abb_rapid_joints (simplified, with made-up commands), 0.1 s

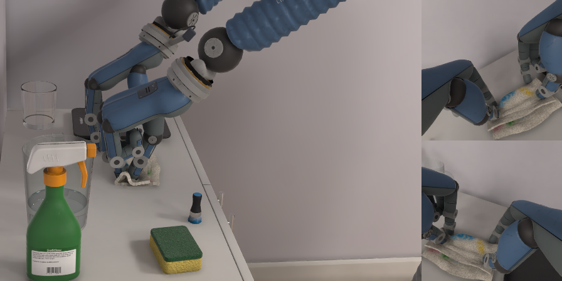R joints 109 26 39 73 -72 -20 50, 892 -210 29, -3 30 -95, 100 -2 -4, 19, tips 27 43 198, 28 106 200, 11 70 120, -18 64 106. L joints 116 -24 4 63 -16 -12 41, 888 -70 32, 3 -12 -99, -100 2 -4, 0, tips 26 -58 199, 31 -85 201, 11 -72 101, -19 -69 90. Torso joints 199. Camera 1049 1180 652, -23 -89 -40, -97 21 10
T_ROB_R: MoveAbsJ [109.1,25.6,39.0,72.9,-71.9,-20.3,49.6], v10, fine, tool0;
T_ROB_R: g_MoveTo 18.7;
T_ROB_R: Set_thumb [26.9,43.5,198.0];
T_ROB_R: Set_index [28.0,105.9,200.1];
T_ROB_R: Set_middle [11.1,70.3,119.7];
T_ROB_R: Set_ring [-18.3,64.3,106.3];
T_ROB_L: MoveAbsJ [115.9,-23.9,3.9,62.8,-16.3,-12.5,41.3], v10, fine, tool0;
T_ROB_L: g_MoveTo 0.0;
T_ROB_L: Set_thumb [26.5,-58.2,199.0];
T_ROB_L: Set_index [30.5,-84.6,200.7];
T_ROB_L: Set_middle [10.8,-72.2,101.2];
T_ROB_L: Set_ring [-19.2,-69.2,89.9];
Set_torso [198.9];

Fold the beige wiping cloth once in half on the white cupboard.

T_ROB_R: MoveAbsJ [109.2,25.6,38.7,73.1,-72.2,-20.0,50.0], v20, fine, tool0;
T_ROB_R: g_MoveTo 12.8;
T_ROB_R: Set_thumb [26.4,47.7,198.0];
T_ROB_R: Set_index [28.5,99.9,200.1];
T_ROB_R: Set_middle [11.1,70.3,119.8];
T_ROB_R: Set_ring [-18.4,64.3,106.4];
T_ROB_L: MoveAbsJ [115.8,-23.9,3.8,62.8,-16.3,-12.4,41.3], v10, fine, tool0;
T_ROB_L: Set_thumb [29.2,-87.3,189.0];
T_ROB_L: Set_index [35.4,-56.5,190.2];
T_ROB_L: Set_middle [10.9,-71.6,101.5];
T_ROB_L: Set_ring [-19.3,-69.3,90.0];
